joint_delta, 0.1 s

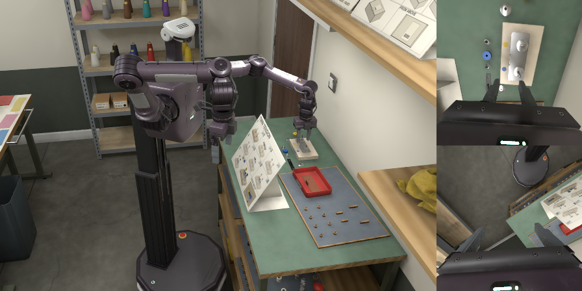R joints -1 146 17 104 -84 57 117, 396 -347 496, 0 0 -100, 0 100 0, 110. L joints 84 53 -101 61 -75 4 37, 549 439 114, 0 0 -100, 88 47 0, 41. Torso joints 844. Base. Camera 792 -1378 1238, -31 78 -55, 93 36 -1

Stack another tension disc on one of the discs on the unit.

R501499500501500500501500 L512461470533518505574500 B500500500
